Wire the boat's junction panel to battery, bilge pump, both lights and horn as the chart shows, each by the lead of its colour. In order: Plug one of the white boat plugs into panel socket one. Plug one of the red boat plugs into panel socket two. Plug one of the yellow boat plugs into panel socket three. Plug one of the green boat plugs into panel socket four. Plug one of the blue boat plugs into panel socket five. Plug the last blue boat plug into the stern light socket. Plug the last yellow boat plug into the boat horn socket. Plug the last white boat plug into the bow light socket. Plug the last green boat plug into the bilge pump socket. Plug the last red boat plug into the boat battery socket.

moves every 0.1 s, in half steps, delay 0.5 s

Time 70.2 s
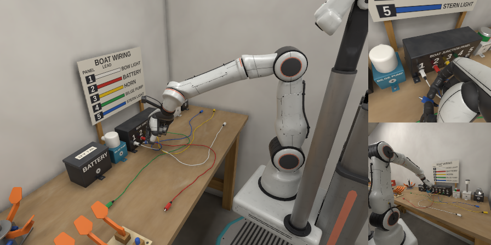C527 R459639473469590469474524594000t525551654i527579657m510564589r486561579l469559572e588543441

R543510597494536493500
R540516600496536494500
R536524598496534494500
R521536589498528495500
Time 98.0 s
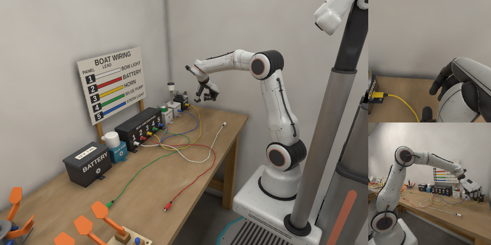C527 R528635585474595519579510560016t524540655i524593657m509562605r486557594l469555584e580549467

R542518426502538501500
R543524424502538501500
R543532422501538498500
R545540423501538498500
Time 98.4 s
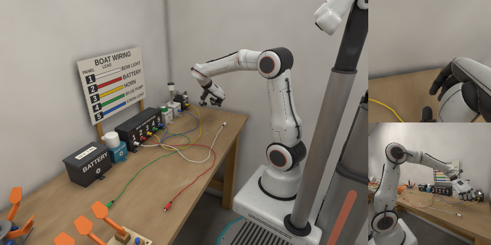C527 R536636572479594527591509539016t524540655i524593657m509562605r486557594l469555584e584546458

R540542432500530500500
R532536448500518500500
R521524467498510499500
hold
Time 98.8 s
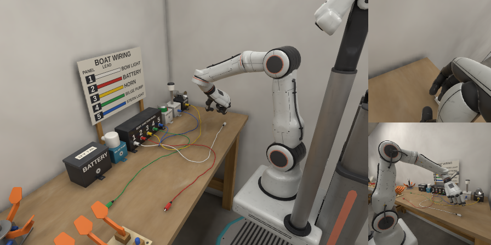C527 R547640555488593536599509508016t524540655i524593657m509562605r486557594l469555584e587544452

hold
hold
hold
R503500516
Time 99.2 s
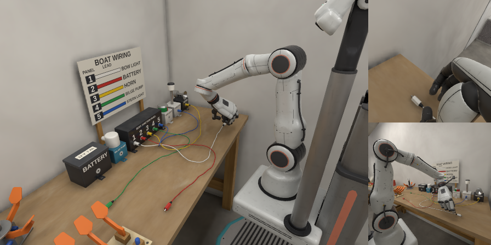C527 R556648541496592540599510488016t524540655i524593657m509562605r486557594l469555584e590543448

R505502532
R508508543
R509516546501498498500
R505528532
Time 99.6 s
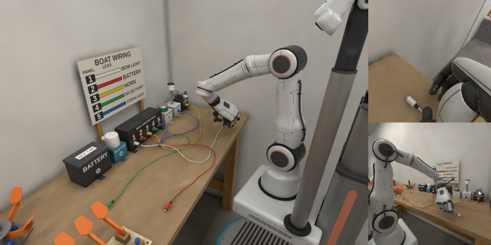C527 R557649539497592539599509486016t524540655i524593657m509562605r486557594l469555584e590543448

R502540511500500500500t500503500i500497500
R500538500t500505500i500494500
R501526498
R501514498t500503500i501494500
